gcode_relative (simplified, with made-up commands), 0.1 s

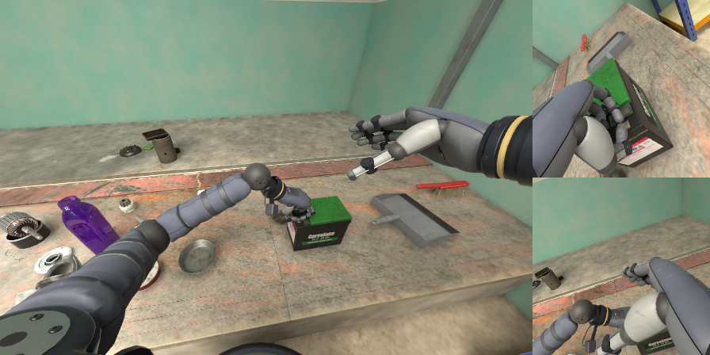R 423 -24 799, 9 82 -57, 99 -2 13, 96, tips 15 -12 123, 21 106 124, 4 106 125, -13 107 122, -28 104 102. L 534 53 469, 6 -12 -99, -46 88 -13, 0, tips 17 -36 106, 19 -57 108, 6 -45 62, -10 -43 56, -22 -42 51. Camera 132 28 939, 75 26 -61, 32 -95 0

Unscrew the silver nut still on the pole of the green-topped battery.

T2 G91 G1 X0.0 Y0.0 Z0.0 A0.0 B0.0 C0.0 S4.6
T2 M100 (thumb) 0.0 -1.6 -2.1
